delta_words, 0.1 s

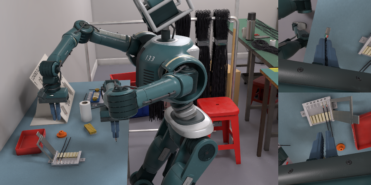R -363 617 1226, 0 100 0, -100 0 0, 6. L -125 698 1207, 0 100 -1, -99 0 -10, 2. Base. Camera 1598, -2 39 92, 100 4 0

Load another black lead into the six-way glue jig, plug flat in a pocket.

R right 9 down 6 away 35 cw 13 open 9 L left 33 up 8 cw 1 close 2 B500500500
